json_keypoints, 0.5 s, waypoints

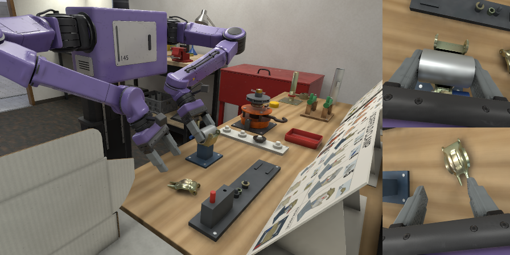R 440 -162 76, 45 31 -84, 18 -95 -25, 66. L 445 25 97, 70 0 -72, 0 -100 0, 74. Base. Camera 885 -646 460, -56 73 -39, 79 62 4
{"right": {"points": [386.6, -199.4, 176.9, 432.3, -121.7, 86.9, 448.0, -203.1, 65.3]}, "left": {"points": [361.1, 25.2, 183.3, 444.6, -22.2, 97.3, 444.7, 72.1, 97.1]}, "base": [0.0, 0.0, 0.000]}

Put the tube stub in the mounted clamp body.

{"right": {"points": [388.3, -213.4, 170.5, 434.1, -146.1, 72.5, 468.8, -224.5, 72.3]}, "left": {"points": [361.9, 25.7, 182.2, 445.2, -17.0, 96.2, 445.3, 67.0, 95.7]}, "base": [-0.2, 0.0, 0.000]}
